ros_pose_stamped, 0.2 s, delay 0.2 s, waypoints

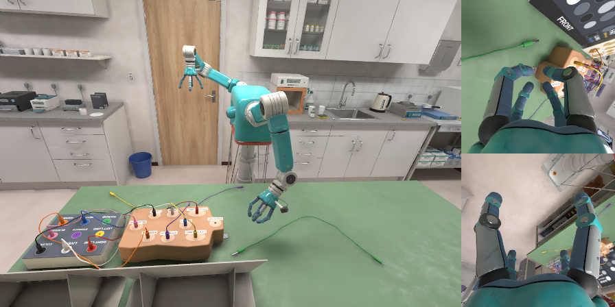R 398 -125 1343, -1 0 -100, 0 100 0, 126, tips 0 -73 123, 72 0 123, 0 72 123, -72 0 123. L 91 710 987, 59 29 -75, 22 84 49, 27, tips 0 20 124, 20 0 123, 0 -20 123, -20 0 123. Base. Camera 277 1350 1625, -10 -88 -47, -100 9 5
right_pose: {position: {x: 0.3981, y: -0.1253, z: 1.3432}, orientation: {x: 0.001, y: -1.000, z: 0.000, w: 0.003}}
right_gripper: {position: 0.1261}
right_thumb: {thumb_x: 0.0000, thumb_y: -0.0726, thumb_z: 0.1232}
right_index: {index_x: 0.0724, index_y: 0.0000, index_z: 0.1233}
right_middle: {middle_x: 0.0000, middle_y: 0.0724, middle_z: 0.1233}
right_ring: {ring_x: -0.0724, ring_y: 0.0000, ring_z: 0.1233}
left_pose: {position: {x: 0.0908, y: 0.7095, z: 0.9869}, orientation: {x: 0.186, y: 0.918, z: 0.212, w: 0.280}}
left_gripper: {position: 0.0266}
left_thumb: {thumb_x: 0.0000, thumb_y: 0.0200, thumb_z: 0.1235}
left_index: {index_x: 0.0200, index_y: 0.0000, index_z: 0.1233}
left_middle: {middle_x: 0.0000, middle_y: -0.0200, middle_z: 0.1233}
left_ring: {ring_x: -0.0198, ring_y: 0.0000, ring_z: 0.1232}
base: {forward: 0.0000, left: 0.0000, turn_left: 0.000}

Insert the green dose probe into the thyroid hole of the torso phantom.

right_pose: {position: {x: 0.3984, y: -0.1251, z: 1.3432}, orientation: {x: 0.001, y: -1.000, z: 0.000, w: 0.003}}
right_thumb: {thumb_x: 0.0000, thumb_y: -0.0725, thumb_z: 0.1232}
right_middle: {middle_x: 0.0000, middle_y: 0.0723, middle_z: 0.1233}
left_pose: {position: {x: 0.1636, y: 0.7382, z: 0.9669}, orientation: {x: 0.156, y: 0.904, z: 0.233, w: 0.324}}
left_gripper: {position: 0.0271}
left_thumb: {thumb_x: 0.0000, thumb_y: 0.0201, thumb_z: 0.1237}
left_index: {index_x: 0.0201, index_y: 0.0000, index_z: 0.1232}
left_middle: {middle_x: 0.0000, middle_y: -0.0204, middle_z: 0.1233}
left_ring: {ring_x: -0.0199, ring_y: 0.0000, ring_z: 0.1236}
base: {forward: -0.0005, left: 0.0000, turn_left: 0.000}
